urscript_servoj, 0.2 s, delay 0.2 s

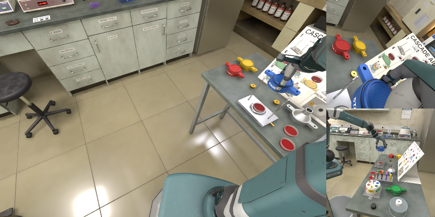R joints 23 1 109 32 0, 529 -184 1003, 0 0 -100, 92 -39 1, 73, tips 15 5 125, 21 94 128, 4 92 125. Torso joints 477. Base. Head 12 54. Camera 12 188 1419, 57 12 -81, 20 -98 0
servoj([0.4034, 0.0192, 1.9079, 0.5630, -0.0041])
rq_move(62)
set_thumb([0.015, 0.005, 0.125])
set_index([0.021, 0.094, 0.128])
set_middle([0.004, 0.092, 0.125])
set_torso([0.477])
set_base([0.000, 0.000, 0.0000])
set_head([0.2045, 0.9485])

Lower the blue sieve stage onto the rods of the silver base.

servoj([0.4070, 0.0292, 1.9282, 0.5314, -0.0072])
rq_move(102)
set_thumb([0.015, 0.044, 0.119])
set_index([0.020, 0.075, 0.129])
set_middle([0.005, 0.074, 0.123])
